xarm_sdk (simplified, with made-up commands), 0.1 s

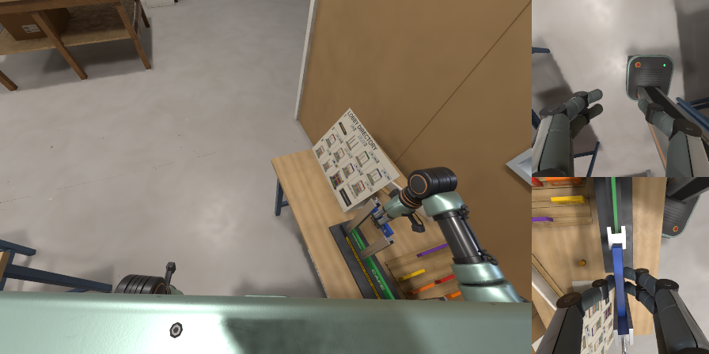R 392 -377 286, -1 4 -100, -31 95 4, 6, tips 0 -13 145, 12 10 146, -12 10 146. L 152 252 241, 0 3 -100, -4 -100 -3, 49, tips 0 34 146, 12 -32 146, -12 -32 146. Base. Camera 122 0 942, 55 1 -83, 2 -100 0
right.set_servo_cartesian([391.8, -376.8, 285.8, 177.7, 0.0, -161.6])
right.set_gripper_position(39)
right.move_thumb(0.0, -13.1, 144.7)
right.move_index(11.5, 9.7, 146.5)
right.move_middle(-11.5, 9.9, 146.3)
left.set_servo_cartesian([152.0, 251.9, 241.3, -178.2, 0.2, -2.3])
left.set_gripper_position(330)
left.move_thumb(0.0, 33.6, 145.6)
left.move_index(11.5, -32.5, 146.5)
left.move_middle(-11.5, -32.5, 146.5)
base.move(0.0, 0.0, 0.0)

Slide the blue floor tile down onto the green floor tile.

right.set_servo_cartesian([391.5, -376.5, 274.9, 178.3, 0.3, -161.6])
right.set_gripper_position(0)
right.move_thumb(0.0, 4.9, 135.7)
right.move_index(11.5, -5.3, 139.5)
right.move_middle(-11.5, -4.1, 139.3)
left.set_servo_cartesian([152.1, 251.8, 241.3, -178.2, 0.2, -2.3])
left.set_gripper_position(334)
left.move_thumb(0.0, 33.8, 145.6)
left.move_index(11.5, -32.8, 146.5)
left.move_middle(-11.5, -32.8, 146.5)
base.move(0.1, 0.3, 0.0)
